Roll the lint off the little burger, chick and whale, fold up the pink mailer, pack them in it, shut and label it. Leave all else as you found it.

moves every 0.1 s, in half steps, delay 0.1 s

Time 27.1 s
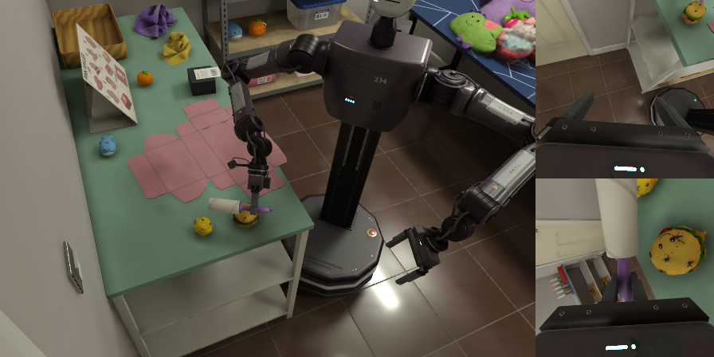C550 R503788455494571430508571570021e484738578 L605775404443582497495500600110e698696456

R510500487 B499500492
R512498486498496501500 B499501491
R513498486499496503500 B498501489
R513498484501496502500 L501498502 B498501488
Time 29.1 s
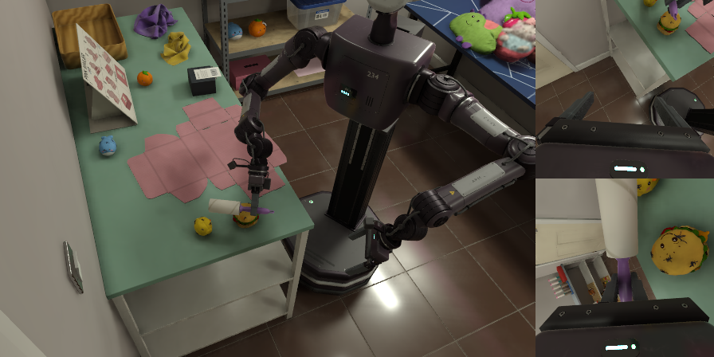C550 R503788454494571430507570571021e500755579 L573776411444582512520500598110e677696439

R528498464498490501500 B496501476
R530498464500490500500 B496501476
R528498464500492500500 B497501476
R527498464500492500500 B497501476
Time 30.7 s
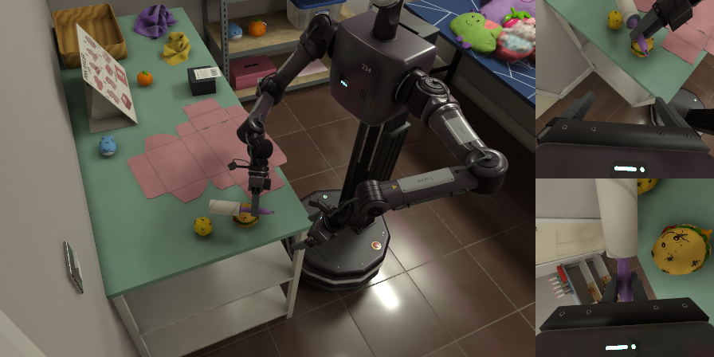C550 R503788454494571430507570571021e516756578 L539776430450582528548500588110e647696426

R526496472499490502500 B497501479
R524498473500492500500 B497501480
R522498471500492500500 B497500480
R523498472500492500500 B497500481
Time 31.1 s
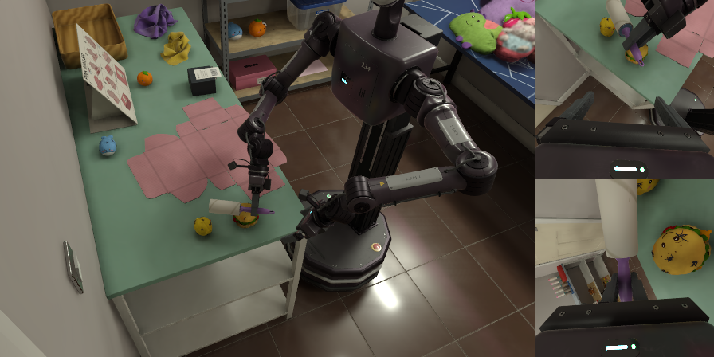C550 R503788454494571430507570571021e519755578 L533776435451582531553500585110e640696424

R521496475500494500500 B497501482
R520498475500494500500 B497501483
R522498476499494502500 B498501483
R519496479499494502500e506498473 B498501484
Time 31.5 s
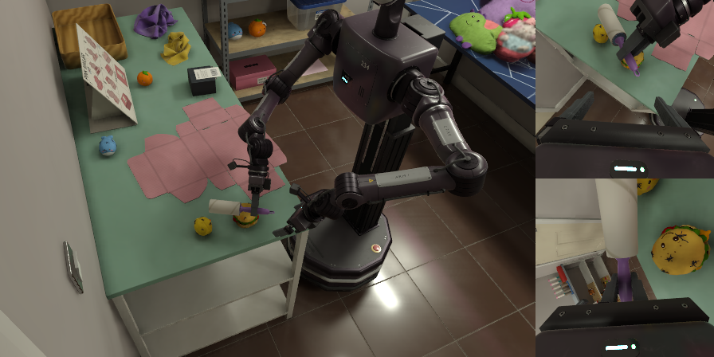C550 R503788454494571430507570571021e522753577 L527776440453582534558500582110e633696423

R515498481500494500500 B498501485
R517498482498494499500 B498500487
R516498483500494500500 B498500488
R515496485500496500500 B498500489
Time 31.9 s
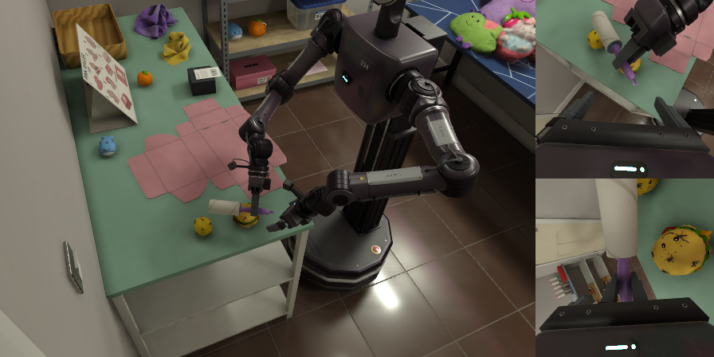C550 R503788454494571430507571570021e525753577 L523776444455582536561500579110e628696423

R511496488500496500500 B498500490
R511498487 B499500491
R510498489499496502500 B499501492
R508498493 B499501493
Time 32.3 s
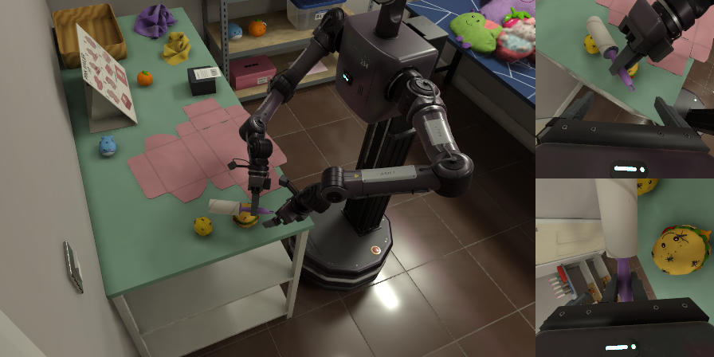C550 R503788454494571430507570571021e526752576 L521775447456582537564500577110e625696423

R507498494500498500500 B499500494
R509498495 B499500495
hold
R502498501 B500500498
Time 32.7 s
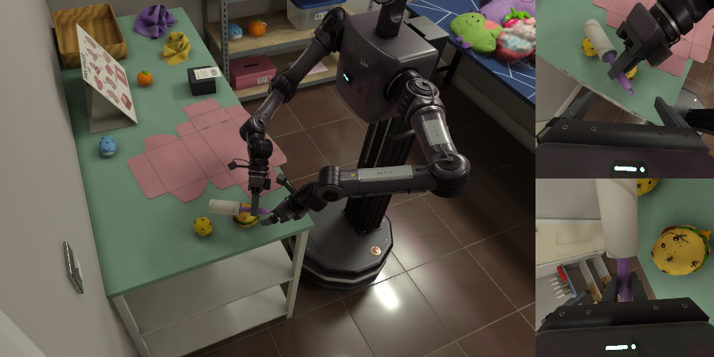C550 R503788454494571430507570571021e528751576 L519776449456582538565500576110e623696422

R502498501500498500500
hold
hold
hold
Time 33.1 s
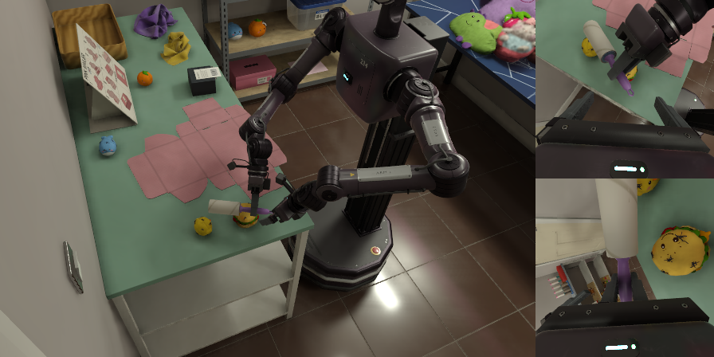C550 R503788454494571430507570571021e528751576 L519776449457582538565500576110e622696422

R526494510484474502500
R553494519475450497500
R559512531495452476500
R555532534524462461500
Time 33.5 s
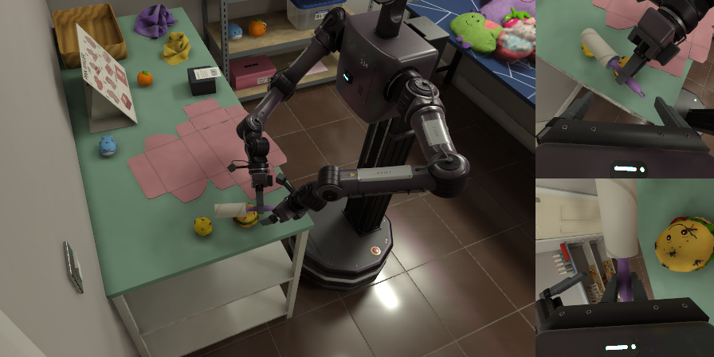C550 R510788456513564424494577563021e527752580 L519775449456582538565500576110e622696422

R537538530524478471500
R519536526
R510526516
R510512502500500500500
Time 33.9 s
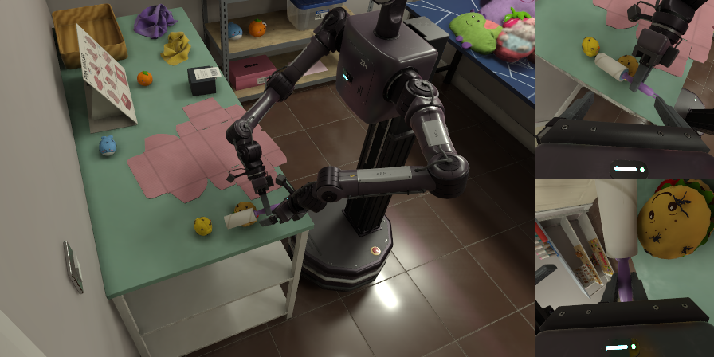C550 R516796461533569435497569572021e525747574 L519776449457582538565500576110e622696422

R510508493
R509506489
R507490479
R503474475500498504500
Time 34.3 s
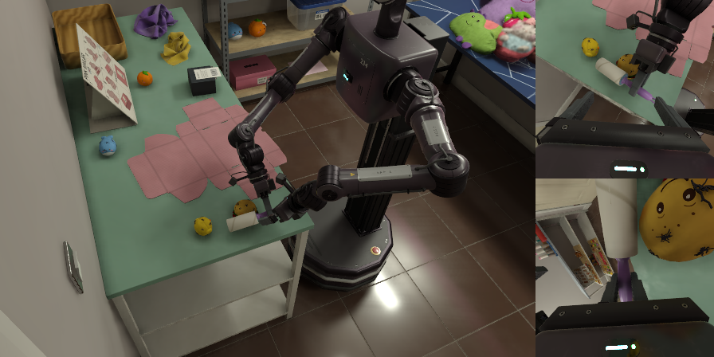C550 R518798459534569436497569572021e526747572 L519776449456582538565500576110e622696422

R486472498501486531500
R466478531502472560500
R455490552504464570500
R450502558508460569500
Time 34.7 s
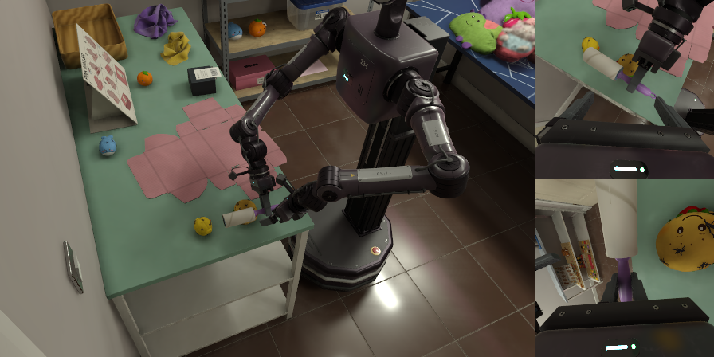C550 R513793461520578440467563570021e522744572 L519776449456582538565500576110e622696422

R447506559513458567500
R445506559519458565500
R444506560524456563500
R446506561527454561500
